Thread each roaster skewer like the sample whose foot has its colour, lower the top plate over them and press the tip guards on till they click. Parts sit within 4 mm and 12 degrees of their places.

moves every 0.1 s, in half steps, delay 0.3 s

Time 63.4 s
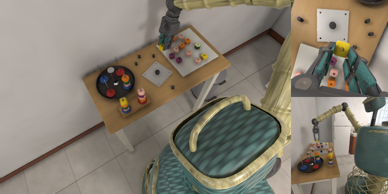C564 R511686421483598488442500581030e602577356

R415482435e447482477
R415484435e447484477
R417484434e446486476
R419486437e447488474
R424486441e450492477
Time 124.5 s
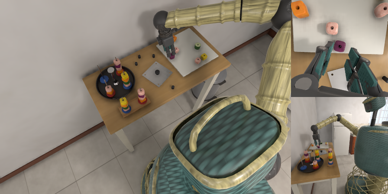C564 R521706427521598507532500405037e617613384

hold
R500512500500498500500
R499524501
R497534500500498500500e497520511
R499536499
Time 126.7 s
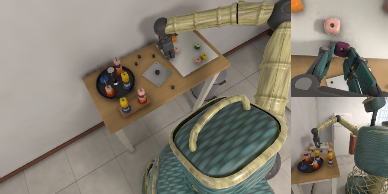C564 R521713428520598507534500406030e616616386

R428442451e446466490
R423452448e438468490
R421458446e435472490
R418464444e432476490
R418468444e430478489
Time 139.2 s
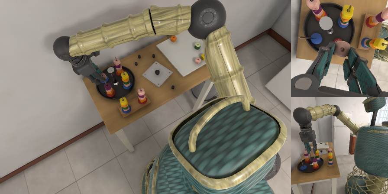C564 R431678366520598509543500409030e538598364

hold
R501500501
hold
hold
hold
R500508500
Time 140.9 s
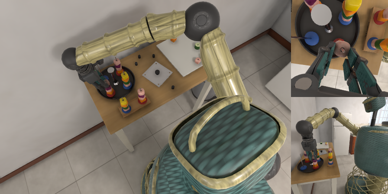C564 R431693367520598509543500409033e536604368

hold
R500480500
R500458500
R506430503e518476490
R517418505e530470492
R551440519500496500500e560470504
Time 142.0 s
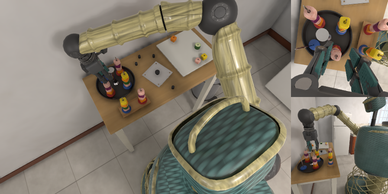C564 R442677370519598510546500411040e549596368

R603512540501488499500e599506521
R601512539501488499500e601508519
R601514536499488499500e601512513
R601516536499488499500e601516511
R601518539499488499500e601518508
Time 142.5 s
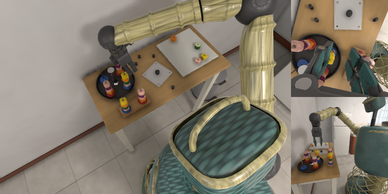C564 R471679381517598513557501418040e578595375

R600518538499488499500e601520505
R600520538501488499500e599526501
R600522538501488499500e600528497
R600522538500486500500e599530492
R598524536499486499500e599532489
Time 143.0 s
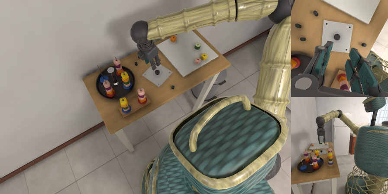C564 R499684392516598514566500425040e607600377

R598526536499488499500e596538487
R597528538501488499500e593540484
R597530538501488499500e592542480
R594532535500488500500e589544477
R590536534500488500500e582544476
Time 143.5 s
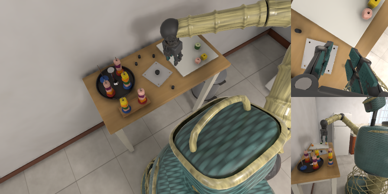C564 R526690402514598516575500434040e635609375

R584538531501488499500e573544476
R568540524500490497500e556540482
R550538520500492500500
R530532512
R516524504501498499500
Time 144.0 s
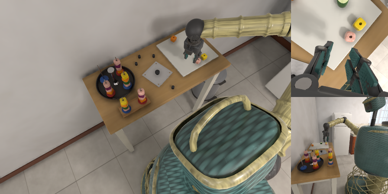C564 R552700412512598518582500443040e659622368

R504512501
hold
hold
hold
hold
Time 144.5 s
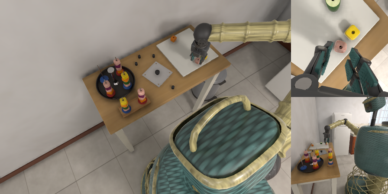C564 R560708415512598519585500447040e666627366

hold
R497498497
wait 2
R500500500
hold
R500506500
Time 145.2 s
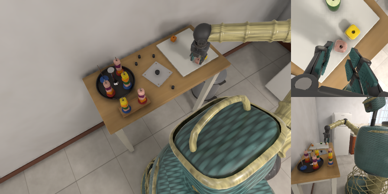C564 R560707414512598519585500447040e665627366

R501518501500496500500
R501530501
R501536501e502520510
R500532500
R500524500
R499514499
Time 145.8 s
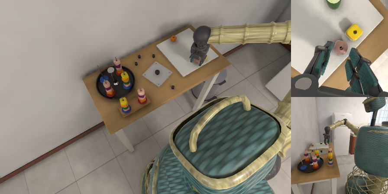C564 R561712415511598519586500448040e666628367

R499506499
hold
R500500500500500500488
hold
hold
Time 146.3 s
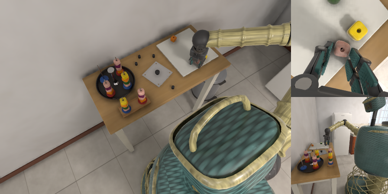C564 R560717415511598519586500448040e665631368

hold
hold
hold
R500480500
R496458499
R480436495e489474495
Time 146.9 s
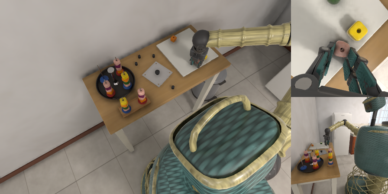C564 R561717415511598519586500448030e665631368

R459424491e472466503
R432432487e445456517
R411446483e424452527
R402458481e414456531
R399464481e410460530
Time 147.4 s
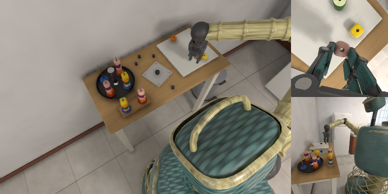C564 R554703414511598519586500448030e663625368

R398470479e407464527
R398472479e407468525
R396472481e404470522
R396476478e404474519
R396478478e404478516
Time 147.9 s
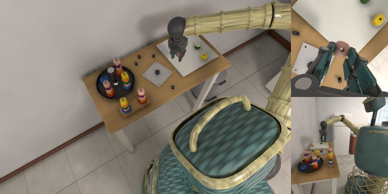C564 R527692408512598519586500448030e640613375

R395478480e403480512
R395478480e400482509
R395480480e400486506
R395480480e401488502
R396482478e401490499
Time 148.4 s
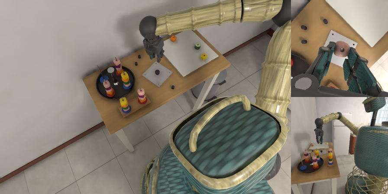C564 R498686403512598518586500448030e612606380

R396484478e401494496
R395484480e399498492
R395486480e399500489
R395486480e401502485
R395488477e401506482
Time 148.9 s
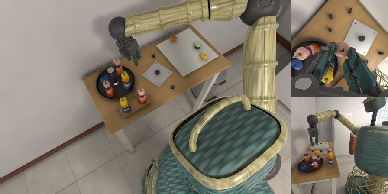C564 R469681397512598518586499448030e584603381

R396488478e401510479
R399490481e403512477
R403494482e409516476
R419498483e422516478
R435500487e439514480
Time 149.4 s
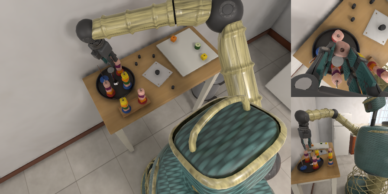C564 R440677391512598518586499448030e556604377

R456502491e457512487
R473506493
R487506496
hold
hold
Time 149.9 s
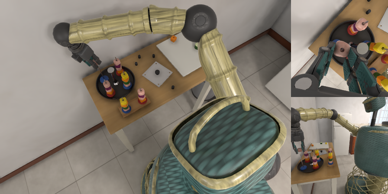C564 R422677388512598518586499448030e536608371

R501498501
hold
hold
hold
R501500501
hold
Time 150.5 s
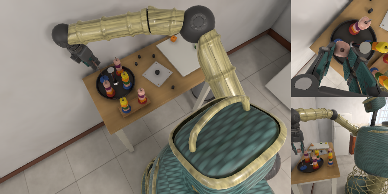C564 R421678388511598519586500448030e534609371

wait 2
R500508500
R500516500
R499522499
R500530497
R501550499e496520513
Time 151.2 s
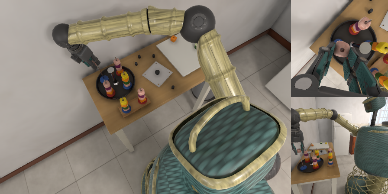C564 R421678388511598519586500448030e535609371

R501570501e493530519
R500586503e490534519
R500592500e489538517
R500586500e490536516
R500572500e490532513
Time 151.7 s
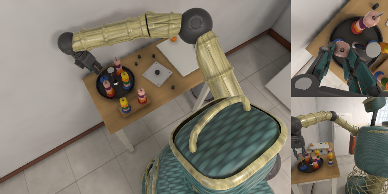C564 R421690388511598518586500448031e533614374

R500552500e492522509
R500534500500500500510e494516506
R500516500
hold
hold
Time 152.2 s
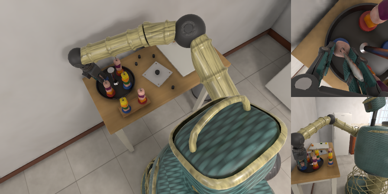C564 R421711388511598518586500448030e531622377

hold
hold
R500480500
R500458500500500500503
R500428500e510470490
R500406497e514464486
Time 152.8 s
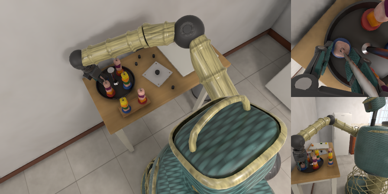C564 R421713388511598518586500448040e531623378

R501396499e512460481
R504396501e514458480
R521406509e527460490
R543426516e547464500
R573458528e570472514
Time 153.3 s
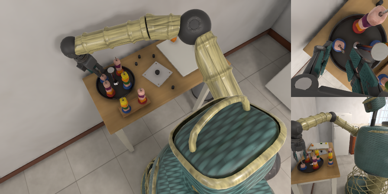C564 R421690388511598519586500448043e533615374

R593484536e590480525
R600498540e597486529
R601504539499502499500e597490526
R601508539e595496522
R600508540e595498519
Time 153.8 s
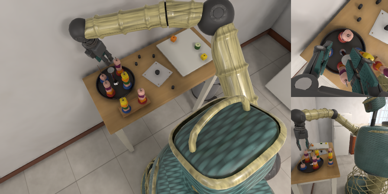C564 R439677395511598519586500448043e549606376

R600508540e595500516
R601510539e595504514
R600514538500502500500e594506509
R598514539e591508507
R598514539e591512504
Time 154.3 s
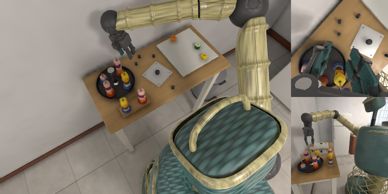C564 R467679405511598518585500448043e576604382

R600516538e589514502
R600518538e589516500
R598518539500502497500e586518497
R598518539e583520494
R598520539e585520490
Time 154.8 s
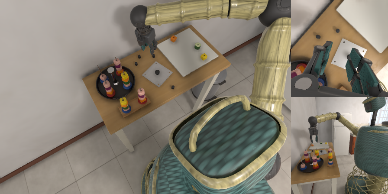C564 R494683416511598518585501447043e603607383

R598522539500502500500e583522488
R597522538e582526487
R597524538e579528484
R597526538e575528483
R596528536e573530482
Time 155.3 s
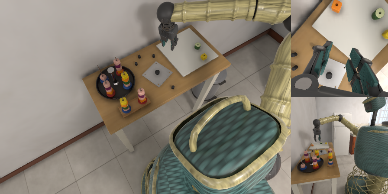C564 R522689427511598518584500446043e627613381

R594530535e569532480
R591534535e563532480
R584536534500502500500e555532483
R568536527e542528488
R550536520e530524492
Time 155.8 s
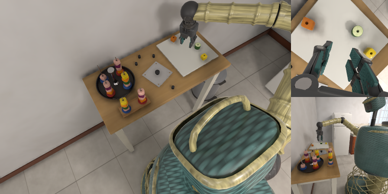C564 R549697437511598518584500446043e648622376

R530530512e517518497
R514524505e508514500
R504512501
hold
R499498499
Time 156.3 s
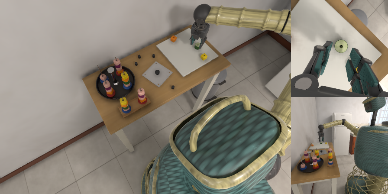C564 R563706443511598518584500445043e659629372

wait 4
R499500499
hold
hold
R499498499
hold
R499506499
R497518500
R497528500
R497534500
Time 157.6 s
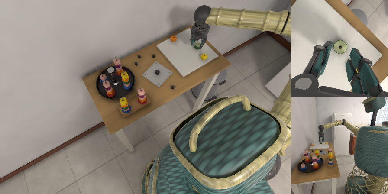C564 R564707443512598518584500445043e660630372

R499532499
R500524500e499514507
R500514500e500512506
hold
hold
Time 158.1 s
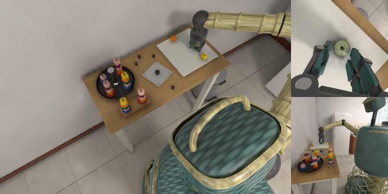C564 R563715443512598518583500445043e659632374

R499500499500500500487
hold
hold
hold
hold
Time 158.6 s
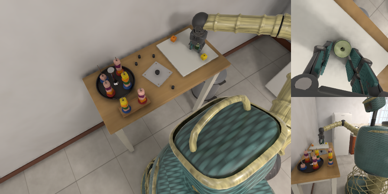C564 R563717443512598518583500445039e659633374

hold
R500480500
R496460499
R480436492e487474496
R462424485e479468499
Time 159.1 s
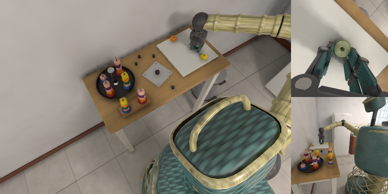C564 R563717443512598518583500445033e659633375

R437432476e459462508
R417448468e442462517
R406460462e433464521
R404466461e428466520
R403468462e425468520
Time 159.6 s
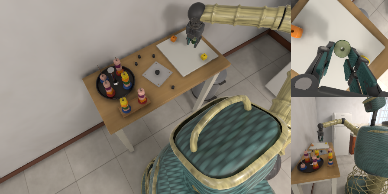C564 R553700439512598518583500445033e654626374

R403472462500500500500e424470519
R403474462e420472517
R402476461e420474514
R402476461e417476512
R402478461e415478510
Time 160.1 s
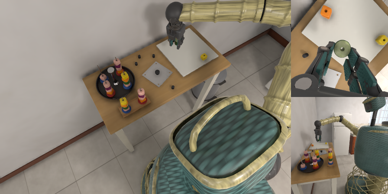C564 R526691429512598518583500445033e634616379

R402480461e414480509
R400480462e411482506
R402482461e411484503
R402482461e411486500
R402484461e408488498
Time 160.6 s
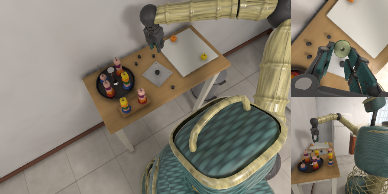C564 R499685418512598518583500445033e611609383

R402486461e408490495
R400484462e406492491
R400486460e406496488
R400486460e406498485
R402486461e406500482
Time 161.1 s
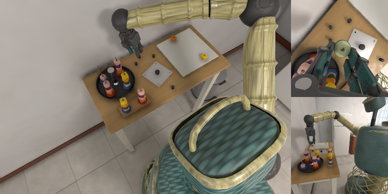C564 R472681407512598518583500445033e586605383

R402488461e406502479
R402492461e406506476
R403492462e408508475
R410494464e413510472
R424498469e427510475
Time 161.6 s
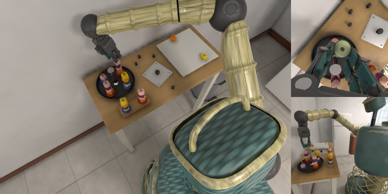C564 R444677397512598518583499445033e559605378

R440502476e442512480
R457504484501500501500e460510487
R473506491
R489504495
hold
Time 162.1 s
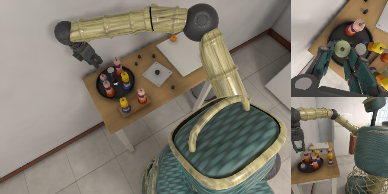C564 R423677388512598518583499445033e537608372

hold
hold
hold
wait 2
R501500501
hold
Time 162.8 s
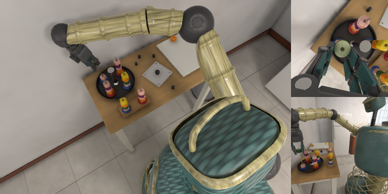C564 R421677387512598518583500445033e534609370

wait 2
R499508499
R499518499
R500526500
R500534500
R500556500e495524514
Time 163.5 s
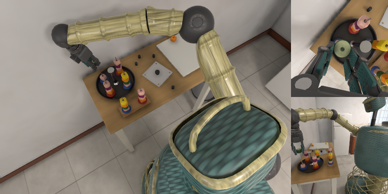C564 R421679388512598518583500445033e534609371

R500580500e493534519
R500590500e490536519
R500584500e490534516
R500564500e492528511
R500542500500500500511e495520509
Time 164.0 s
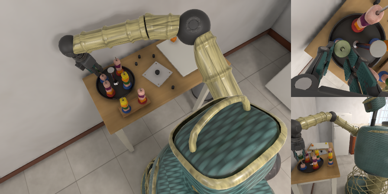C564 R421694387512598518583500445033e532614373

R501520501
hold
hold
hold
hold
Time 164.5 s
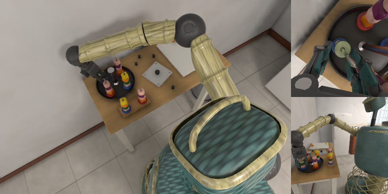C564 R421707388512598518583500445044e531621376

hold
R499480499
R499456499
R501424499e510470487
R501404501500500500495e512464484
R504394504e515458481
